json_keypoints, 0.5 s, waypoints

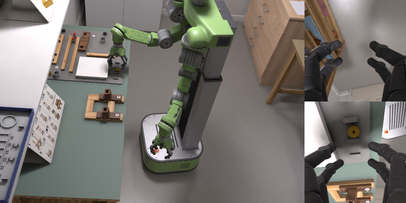R 426 -141 80, 2 13 -99, -97 24 1, 56, tips 19 -41 147, 18 31 147, -18 33 147, -18 -32 147. L 241 502 39, -1 0 -100, -88 47 1, 50, tips 18 33 146, 18 -33 147, -18 -33 147, -18 33 147. Base. Camera 586 1429 1579, -17 -63 -76, -98 15 10
{"right": {"points": [423.5, -156.9, 199.3, 463.4, -149.9, 80.1, 389.5, -131.6, 80.8], "thumb": [18.6, -41.0, 146.6], "index": [18.4, 31.1, 146.9], "middle": [-18.4, 32.9, 147.0], "ring": [-18.4, -31.8, 146.9]}, "left": {"points": [241.7, 501.7, 159.3, 209.8, 518.0, 39.5, 271.8, 485.1, 39.0], "thumb": [18.5, 33.0, 146.5], "index": [18.4, -33.2, 147.0], "middle": [-18.4, -33.3, 146.8], "ring": [-18.4, 33.2, 146.9]}, "base": [0.0, 0.0, 0.000]}

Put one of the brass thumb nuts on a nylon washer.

{"right": {"points": [423.1, -166.7, 184.2, 447.8, -153.2, 65.5, 403.7, -146.2, 65.4], "thumb": [18.6, -21.5, 144.7], "index": [18.4, 9.3, 141.8], "middle": [-18.4, 9.9, 142.0], "ring": [-18.4, -9.3, 141.9]}, "left": {"points": [241.7, 502.0, 159.2, 209.8, 518.4, 39.4, 271.9, 485.5, 38.9], "thumb": [18.5, 33.8, 146.5], "index": [18.4, -33.8, 147.0], "middle": [-18.4, -33.9, 146.8], "ring": [-18.4, 33.6, 146.9]}, "base": [-0.2, 0.0, 0.000]}
